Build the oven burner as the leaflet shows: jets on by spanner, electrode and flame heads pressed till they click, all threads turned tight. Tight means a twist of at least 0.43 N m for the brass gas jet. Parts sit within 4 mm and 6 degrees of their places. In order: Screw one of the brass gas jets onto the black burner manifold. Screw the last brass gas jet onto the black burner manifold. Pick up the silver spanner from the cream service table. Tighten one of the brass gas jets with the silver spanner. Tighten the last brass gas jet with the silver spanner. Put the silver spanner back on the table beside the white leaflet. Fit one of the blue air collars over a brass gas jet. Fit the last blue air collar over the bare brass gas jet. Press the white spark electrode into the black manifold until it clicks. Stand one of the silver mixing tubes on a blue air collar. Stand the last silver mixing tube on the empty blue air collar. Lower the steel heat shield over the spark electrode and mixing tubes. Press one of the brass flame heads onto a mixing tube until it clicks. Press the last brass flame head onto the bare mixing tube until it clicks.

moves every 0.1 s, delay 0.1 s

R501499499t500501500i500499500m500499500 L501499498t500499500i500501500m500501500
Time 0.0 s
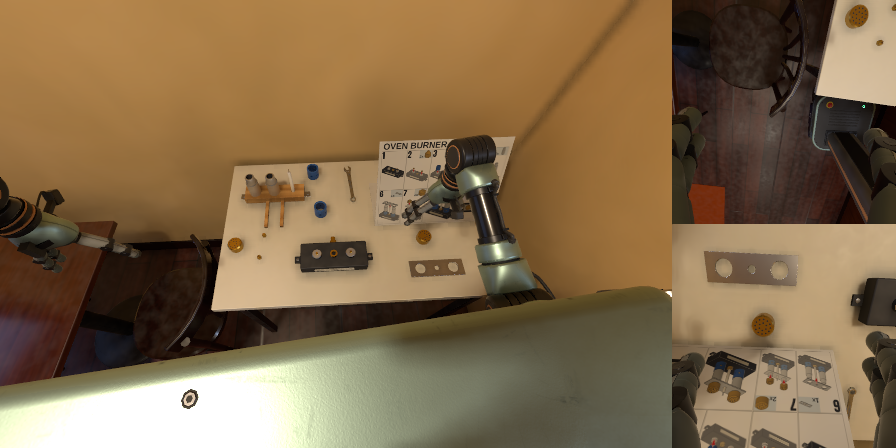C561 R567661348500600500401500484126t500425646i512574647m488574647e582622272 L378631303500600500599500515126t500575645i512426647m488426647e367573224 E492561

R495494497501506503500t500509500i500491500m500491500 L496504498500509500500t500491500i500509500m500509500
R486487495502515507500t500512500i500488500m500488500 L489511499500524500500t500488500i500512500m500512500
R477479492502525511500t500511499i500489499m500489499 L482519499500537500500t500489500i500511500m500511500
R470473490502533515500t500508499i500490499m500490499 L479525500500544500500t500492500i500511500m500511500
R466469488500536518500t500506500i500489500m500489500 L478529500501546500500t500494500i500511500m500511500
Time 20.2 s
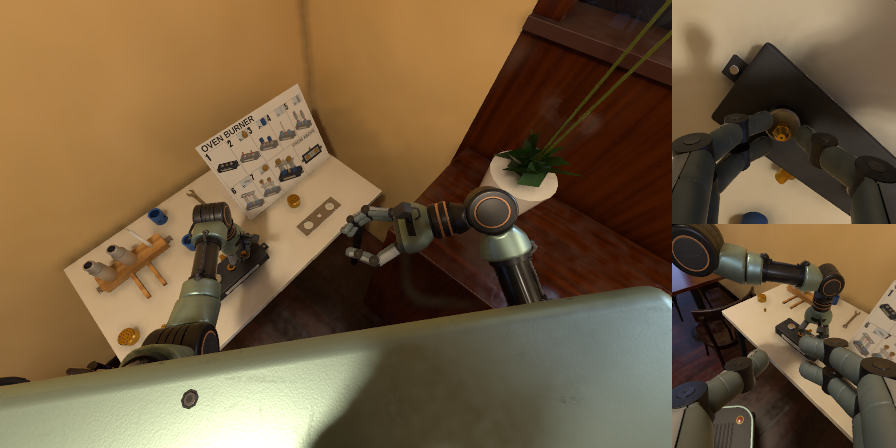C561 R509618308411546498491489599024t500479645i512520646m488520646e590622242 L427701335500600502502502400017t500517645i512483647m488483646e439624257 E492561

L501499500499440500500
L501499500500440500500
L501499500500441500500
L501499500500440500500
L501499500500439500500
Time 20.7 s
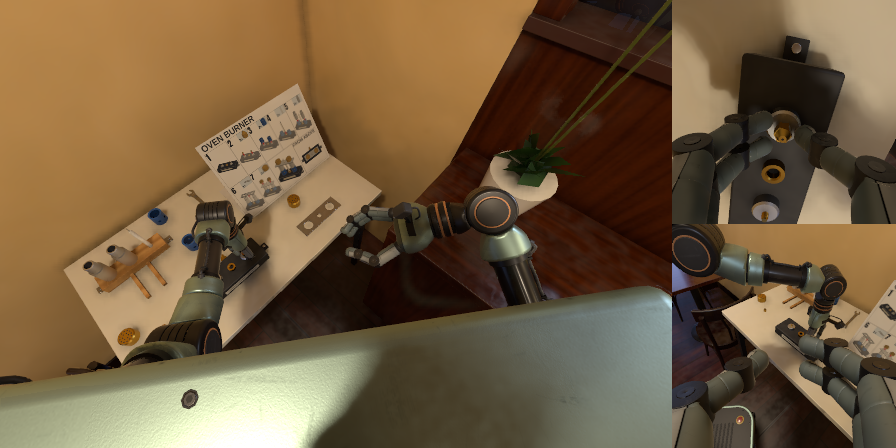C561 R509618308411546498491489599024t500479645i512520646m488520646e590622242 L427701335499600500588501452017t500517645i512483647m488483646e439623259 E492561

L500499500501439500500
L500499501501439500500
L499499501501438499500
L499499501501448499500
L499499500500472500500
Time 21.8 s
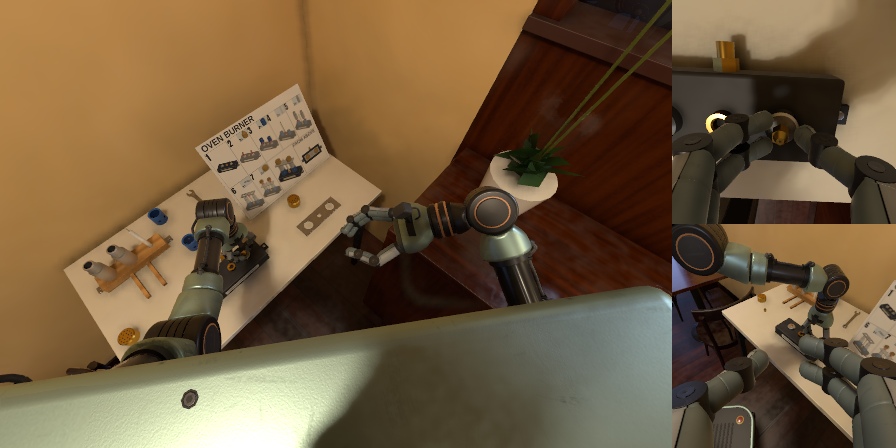C561 R509618308411546498491489599024t500479645i512520646m488520646e590622242 L427700336500600500568501574015t500516645i512484647m488484646e439623260 E492561

Lt500496500i500505500m500505500
Lt500496500i500505500m500505500
Lt500496500i500505500m500499500
L500499499t500501500i500505500m500499500
Lt500498499i500501499m500503499
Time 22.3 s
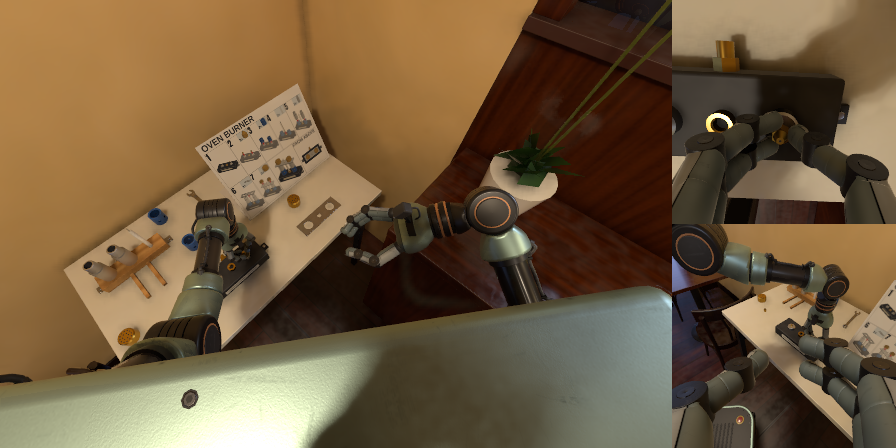C561 R509618308411546498491489599024t500479645i512520646m488520646e590622242 L428700336500600500568501574004t500511646i512491647m488488647e439623260 E492561

Lt500495498i500503498m500507498
Lt500493497m500507498
L500499499500511500500
L500499498500534500500i500503499
L500499498500552500500m500504499
L500499497500560500500
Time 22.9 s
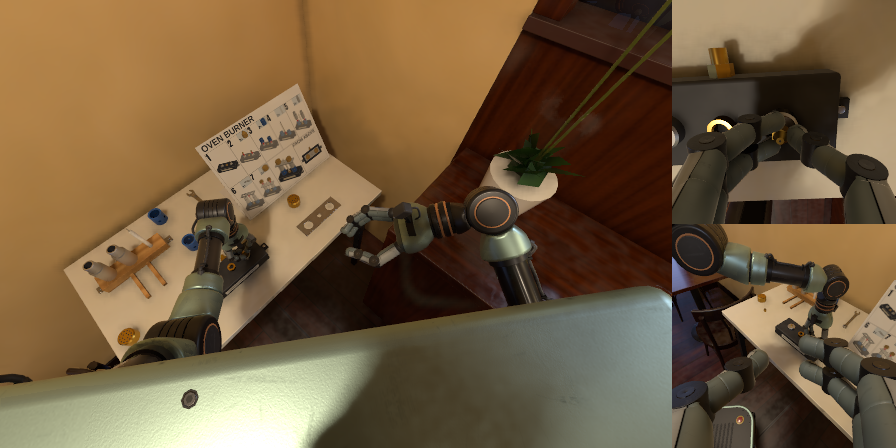C561 R509618308411546498491489599024t500479645i512520646m488520646e590622242 L428701336500600499581501559002t500511645i512492646m488490646e439623260 E492561

L500499497500561499500t500493497i500504498m500505498
L499499497500562499500t500492497i500505498m500506498
L499499497500563500500
L498499498500562500500
L498499498500561500500
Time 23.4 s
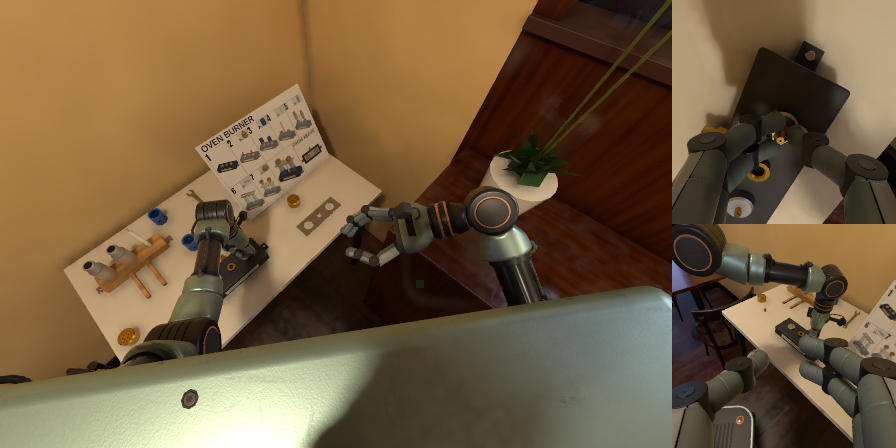C561 R509618308411546498491489599024t500479645i512520646m488520646e590622242 L428701335500600500585500447001t500510645i512493646m488491646e439623259 E492561

L497499498500562500500t500492496
L497499499500562500500
L497499499500562500500
L497499500500562500500
L497499500500561500500
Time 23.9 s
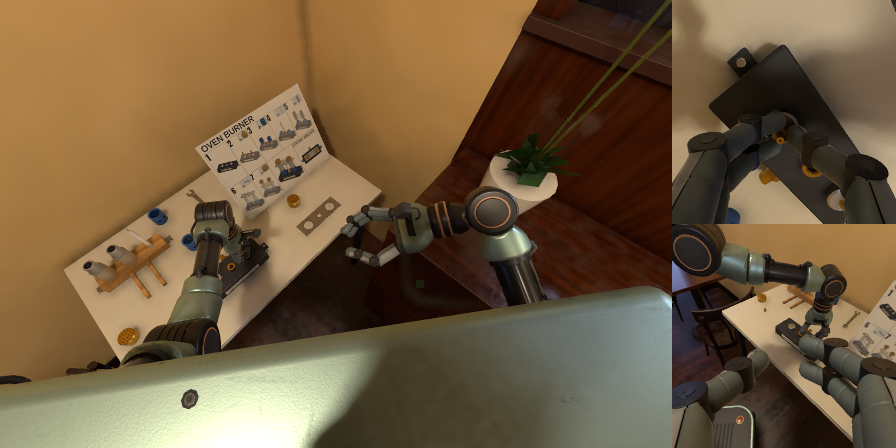C561 R509618308411546498491489599024t500479645i512520646m488520646e590622242 L427701335500600500502500400001t500510645i512493646m488491647e439623259 E492561

L497499501500562500500
L497499501500562500500
L498499501500562500500
L498499502500562500500
L499499502500562500500
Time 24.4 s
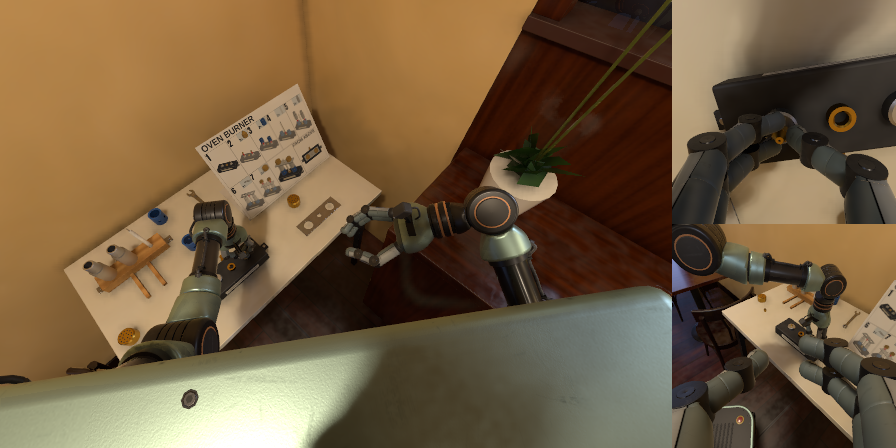C561 R509618308411546498491489599024t500479645i512520646m488520646e590622242 L426701335500600500408500461001t500510645i512493646m488491646e438623259 E492561

L499499502500562500500
L500499502500563500500
L500499501500563500500
L501499501500562500500
L501499501500561500500
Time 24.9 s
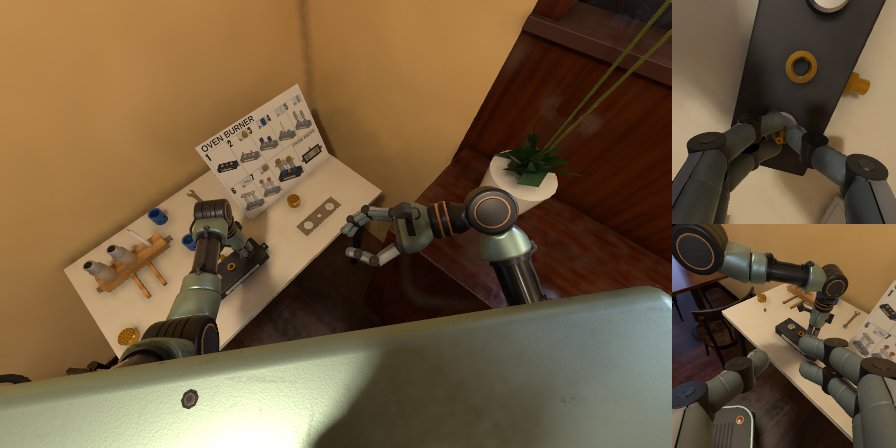C561 R509618308411546498491489599024t500479645i512520646m488520646e590622242 L426701336500600500417500556001t500510645i512492646m488491646e438623260 E492561

L501499500500550500500
L501499500500528500500
L500499499t500496499i500503499m500503499
Lt500499500i500501500m500501500
Lt500501500i500499500m500499500
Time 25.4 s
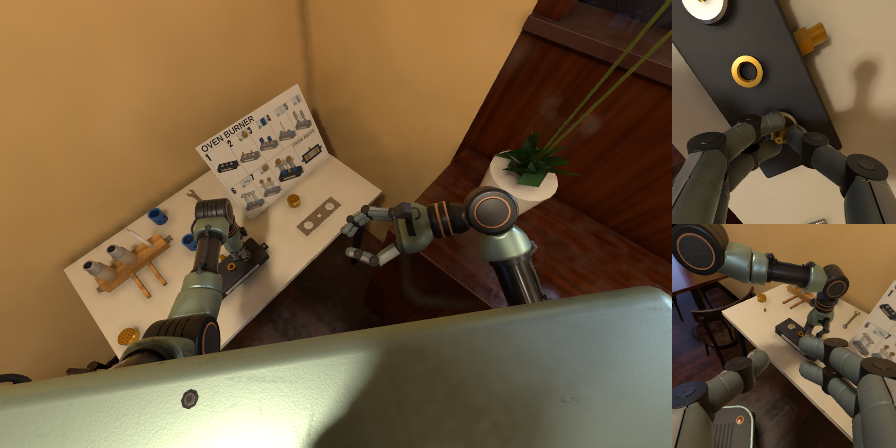C561 R509618308411546498491489599024t500479645i512520646m488520646e590622242 L427701337499600499470500595001t500510645i512492646m488491646e439623261 E492561

Lt500502500i500497500m500497500
Lt500504500i500496500m500496500
Lt500506500i500493500m500494500
Lt500504500i500492500m500494500
Lt500503500i500495500m500495500
Li500498500m500498500
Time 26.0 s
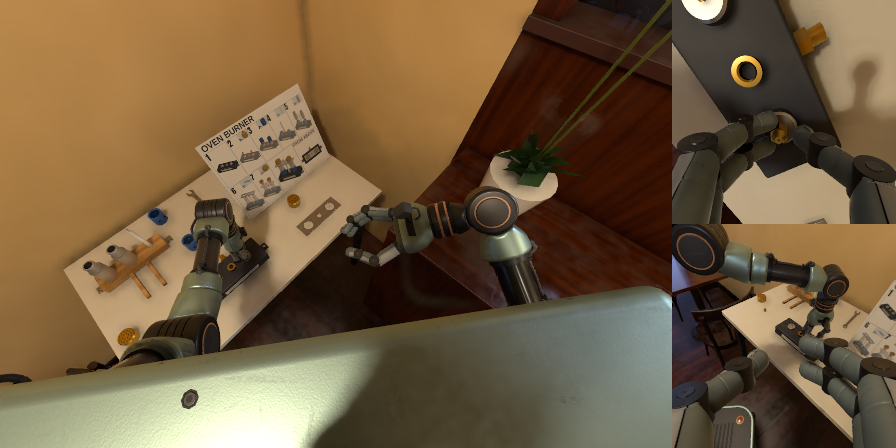C561 R509618308411546498491489599024t500479645i512520646m488520646e590622242 L427701337499600500470500595014t500516645i512485647m488485647e439623260 E492561

hold
L500499499500490500500m500501500
L499499499500467500500
L499499499501447500500
L499499498501440500500
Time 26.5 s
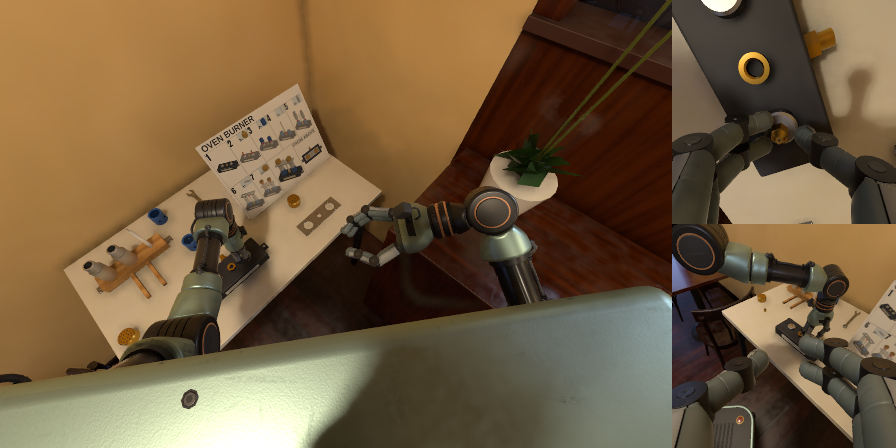C561 R509618308411546498491489599024t500479645i512520646m488520646e590622242 L427701337500600499451500587017t500517645i512483647m488483647e439623260 E492561

L499500497500439500500
L499499497500438500500
L500499498500439500500
L500500498500439500500
L500499498500438500500
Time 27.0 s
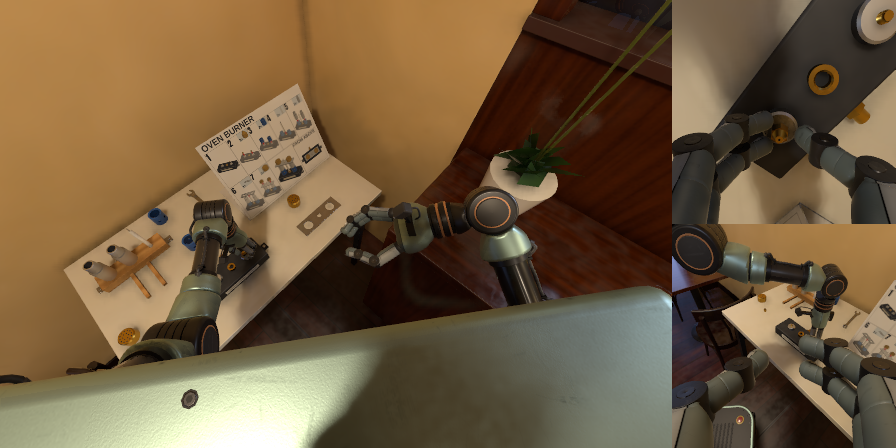C561 R509618308411546498491489599024t500479645i512520646m488520646e590622242 L426701336500600500400500499017t500517645i512483647m488483647e438623260 E492561

L500499498501437500500
L501499498501438501500
L501499498500439500500
L502499498500438500500
L501499499500438500500
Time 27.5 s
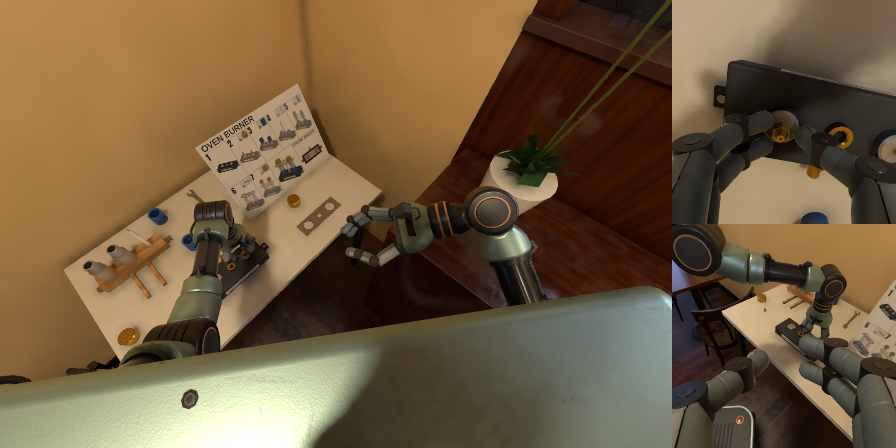C561 R509618308411546498491489599024t500479645i512520646m488520646e590622242 L427701335500600500455500411017t500517645i512483647m488483647e439623259 E492561

L502500499500439500500
L501499500500438500500
L501499500501438500500
L501499500501437500500
L501499500500438500500
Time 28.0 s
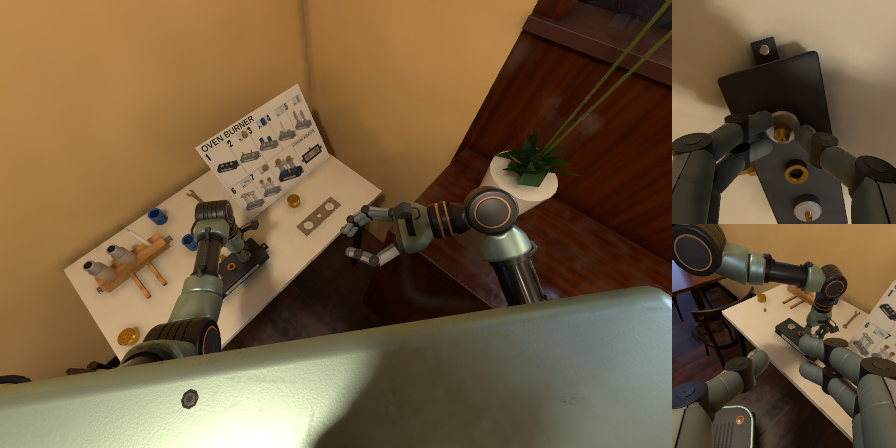C561 R509618308411546498491489599024t500479645i512520646m488520646e590622242 L427701335500600500559500419017t500517645i512483647m488483647e439623259 E492561

L501499500500437500500
L500499501500438500500
L500500500500439500500
L499499501500439501500
L499499500500438501500
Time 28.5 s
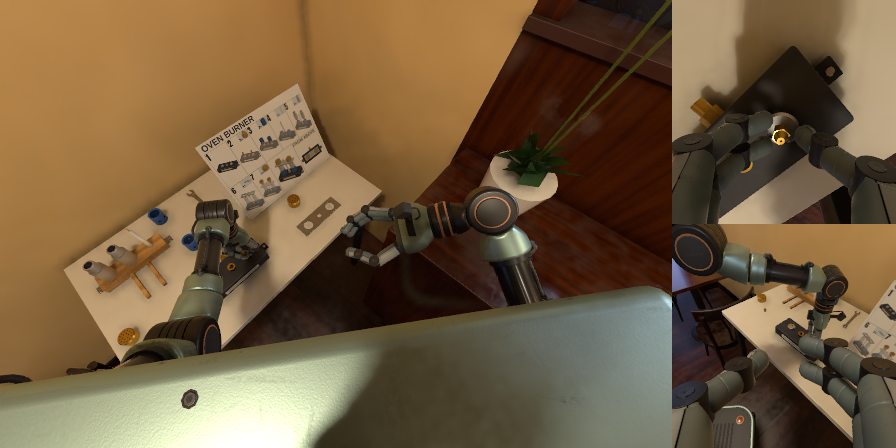C561 R509618308411546498491489599024t500479645i512520646m488520646e590622242 L428701336500600499597500526017t500517645i512483647m488483647e439623260 E492561

L500499500501450500500
L500499499501472500500
hold
hold
hold
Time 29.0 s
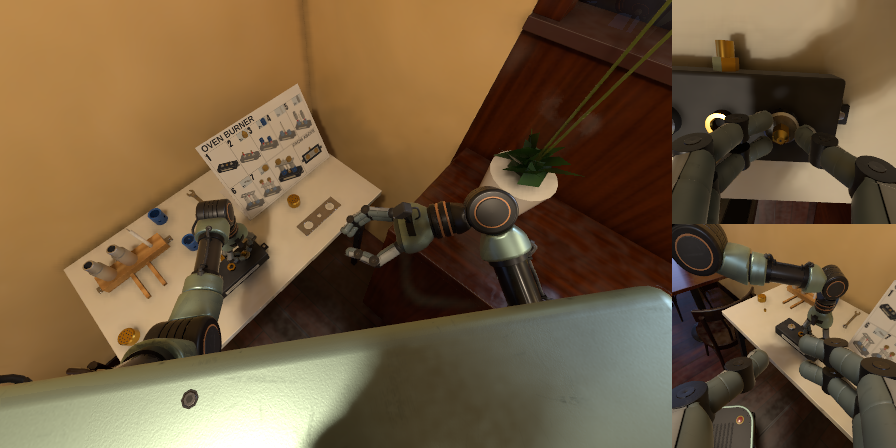C561 R509618308411546498491489599024t500479645i512520646m488520646e590622242 L428701336500600500567500574017t500517645i512483647m488483647e439623260 E492561

Lt500496500i500505500m500505500
hold
Lt500496500i500505500m500500499
Lt500496500i500505500m500500499
Lt500496500i500505500
Lt500495500i500505500
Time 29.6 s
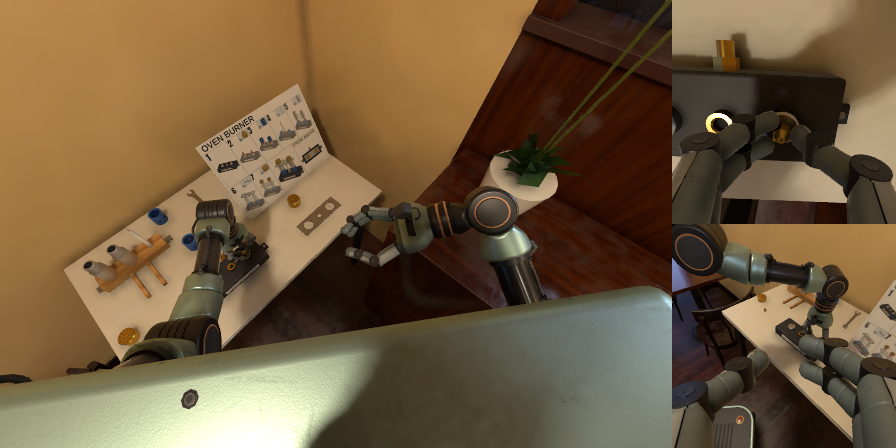C561 R509618308411546498491489599024t500479645i512520646m488520646e590622242 L428701336499600500568500574009t500513645i512489647m488484646e439623260 E492561

Lt500501500i500505500
Lt500498499i500502499m500501500
Lt500495498i500503498m500503499
Lt500492496i500504497m500505498
L500499499500511500500t500495498i500502499m500502499
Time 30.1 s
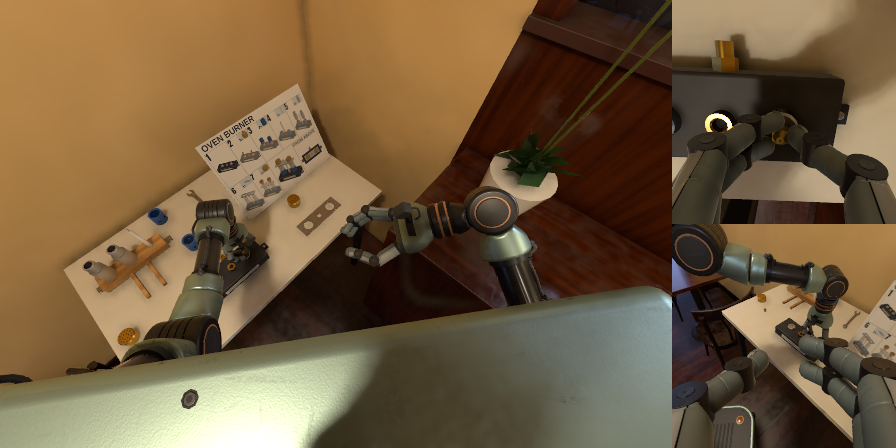C561 R509618308411546498491489599024t500479645i512520646m488520646e590622242 L428701336500600500568500574004t500511645i512492646m488486646e439623260 E492561

L500499498500534500500t500497499
L500499497500552500500t500497499i500503499
L500499497500560500500t500495498m500501500
L499499497499561500500i500504499m500502500
L499499497499563500500t500493497i500505498
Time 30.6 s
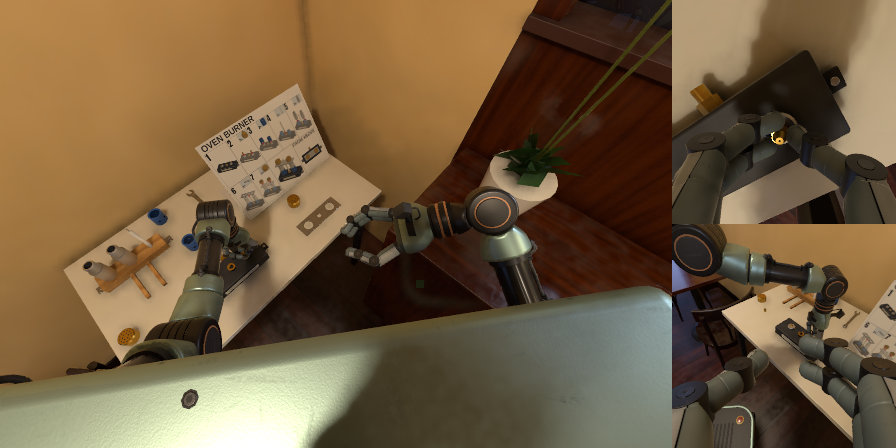C561 R509618307411546498491489599024t500479645i512520646m488520646e590622242 L428701336500600500599500510003t500510645i512492646m488487645e439623259 E492561

L498499497500563500500m500503499
L498499497500562500500t500492497i500505498
L497499498500562500500m500503499
L497499498500562500500
L496499499500561500500i500506498
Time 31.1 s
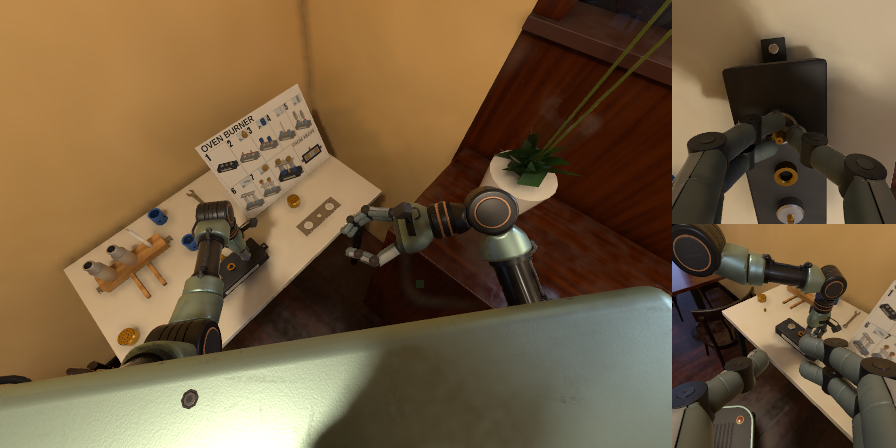C561 R509618308411546498491489599024t500479645i512520646m488520646e590622242 L428701335500600500555500417002t500510645i512493646m488488645e439623259 E492561

L496500499500563500500
L496500500500562500500
L497500500500562500500
L497500501500562500500
L497500501500562500500
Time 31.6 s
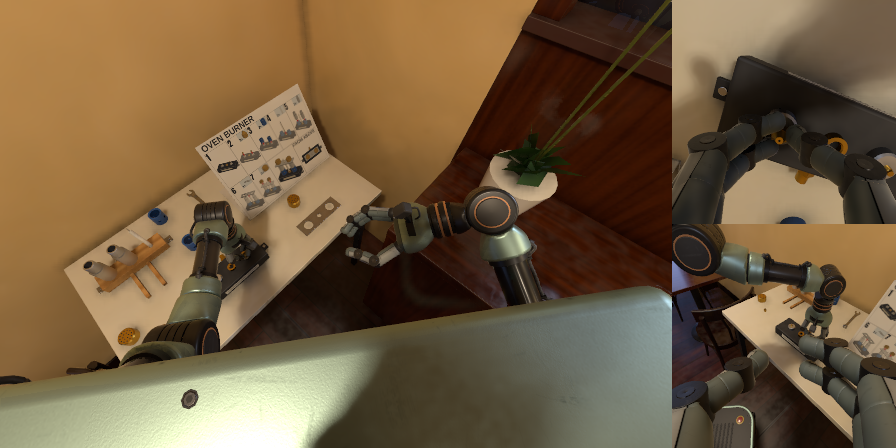C561 R509618308411546498491489599024t500479645i512520646m488520646e590622242 L427701335500600500450500413002t500510645i512493646m488488645e438623259 E492561

L498500502500561500500
L498500502500562500500
L499500502500561500500
L499500502500561500500
L500500502500563500500
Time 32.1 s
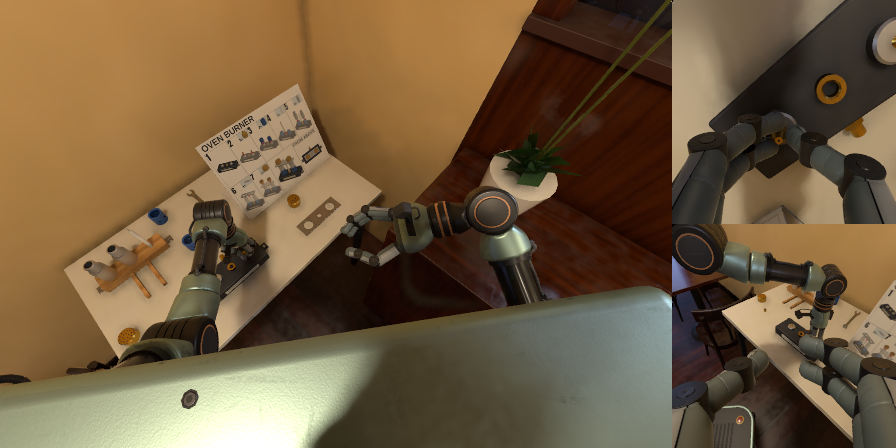C561 R509618308411546498491489599024t500479645i512520646m488520646e590622243 L426701336500600499401500514002t500509645i512493646m488488645e438623260 E492561

L501500502501562500500t500492496m500503499
L501500501501562500500
L501500501500562500500
L501500500500551500500
L501500500500529500500
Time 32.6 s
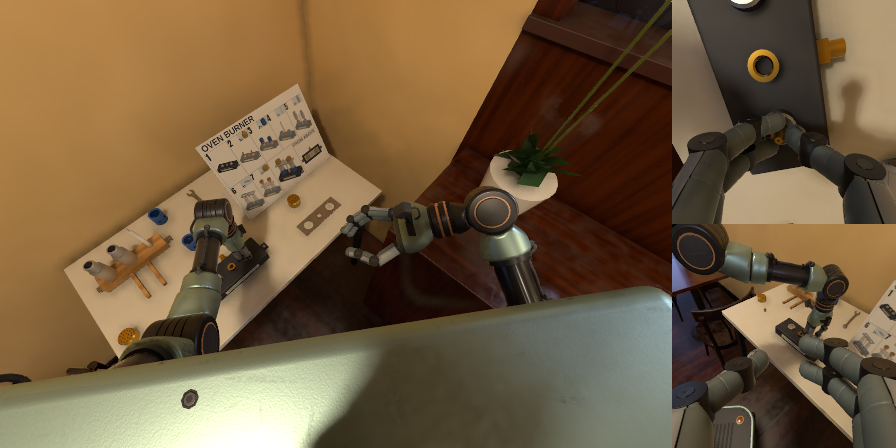C561 R509618308411546498491489599024t500479645i512520646m488520646e590622242 L427701337500600499462501592001t500509645i512493646m488488645e438622261 E492561

L501500499501510500500t500496498i500503499m500502499
Lt500499500i500501500m500501500
L500500499t500501500i500499500m500499500
Lt500502500i500497500m500497500
Lt500503499i500495500m500496500
